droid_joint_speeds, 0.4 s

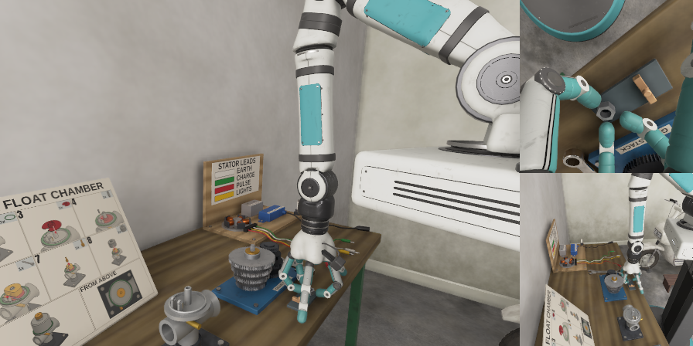R joints -18 49 137 1 -6 0, 333 90 8, 0 0 -100, 95 30 0, 30, tips 0 -23 133, 113 -37 129, 14 19 133, -13 19 133, -113 -37 129. Torso joints 855. Base. Camera -99 594 400, 77 -61 -18, -62 -79 4

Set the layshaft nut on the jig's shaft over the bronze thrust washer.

[0.00, 0.00, 0.00, 0.00, 0.00, 0.00, 0.89, 0.000, 0.018, -0.001, 0.000, 0.000, 0.000, -0.010, -0.013, 0.000, 0.008, -0.016, 0.002, 0.000, 0.000, 0.000, 0.000, 0.000, 0.000, 0.000]
